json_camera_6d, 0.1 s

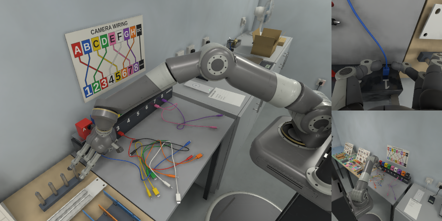R -287 199 858, -29 71 65, -56 42 -71, 22, tips 0 -24 158, 30 120 161, 0 22 160, -30 121 160. Base. Camera 1558, 1 -80 -60
{"arm": {"position": [-0.287, 0.199, 0.858], "rotation": [0.774, 0.569, -0.278, -0.565, 0.421, -0.710], "gripper": 0.022, "thumb": [0.000, -0.024, 0.158], "index": [0.030, 0.120, 0.161], "middle": [0.000, 0.022, 0.160], "ring": [-0.030, 0.121, 0.160]}, "base": [0.000, 0.000, 0.000]}

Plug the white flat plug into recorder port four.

{"arm": {"position": [-0.285, 0.188, 0.852], "rotation": [0.774, 0.568, -0.278, -0.564, 0.421, -0.710], "gripper": 0.020, "thumb": [0.000, -0.023, 0.158], "index": [0.030, 0.126, 0.156], "middle": [0.000, 0.022, 0.160], "ring": [-0.030, 0.126, 0.156]}, "base": [0.000, 0.000, 0.000]}
